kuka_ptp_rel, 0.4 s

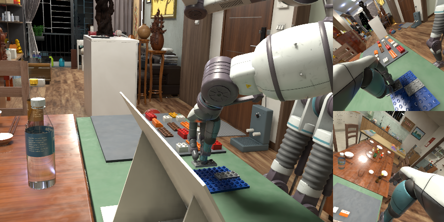R joints 74 47 -46 119 54 -101 53, 639 -187 513, 0 0 -100, 100 0 0, 119, tips 21 -14 152, 30 130 154, 6 130 155. L joints 46 63 -66 99 101 -51 -66, 520 298 69, 0 0 -100, -12 99 0, 2, tips 21 -47 154, 34 -68 155, 9 -71 155. Torso joints 566. Camera 779 1088 398, -19 -95 -25, -98 18 5

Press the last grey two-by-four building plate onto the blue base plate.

R: PTP_REL {A1 0.01, A2 0.03, A3 0.03, A4 0.14, A5 0.03, A6 -0.06, A7 0.08}
L: PTP_REL {A1 -1.76, A2 -0.14, A3 0.50, A4 -2.52, A5 1.44, A6 0.87, A7 -2.96}
L: GRIP(0.0)
